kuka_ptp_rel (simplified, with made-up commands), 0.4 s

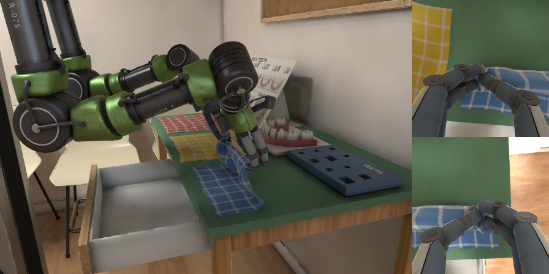R joints 19 -4 114 45 -101 76, 492 -262 880, 36 0 -93, 1 -100 0, 0, tips 0 -7 142, 12 6 144, -12 5 145. L joints -33 1 108 24 -70 114, 491 -56 879, 39 0 -92, 1 -100 0, 0, tips 0 5 142, 12 -6 144, -12 -7 144. Torso joints 642. Base. Camera 208 -864 1147, 26 92 -30, 96 -28 -4

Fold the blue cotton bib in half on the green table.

R: PTP_REL {A1 1.72, A2 -4.85, A3 2.80, A4 0.36, A5 1.54, A6 -3.74}
L: PTP_REL {A1 -3.49, A2 -5.11, A3 2.67, A4 -3.54, A5 6.33, A6 0.39}
